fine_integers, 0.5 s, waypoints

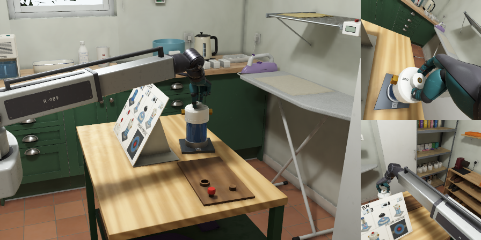R 850 155 201, 0 -2 -100, 69 72 -1, 44, tips 15 18 122, 24 77 123, 6 77 123, -8 30 73, -18 31 66. Base. Camera 112 -1201 690, 41 84 -34, 90 -44 0
85023,15516,20083,11688,29074,-245,4411,1491,1765,12195,2373,7684,12295,597,7668,12267,-820,2997,7304,-1795,3130,6570,0,0,0

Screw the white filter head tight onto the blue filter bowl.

85131,15589,20114,3306,31198,94,3522,1522,2096,12165,2374,6981,12297,597,7168,12268,-915,3180,7754,-1795,3231,7066,-6,-6,-3
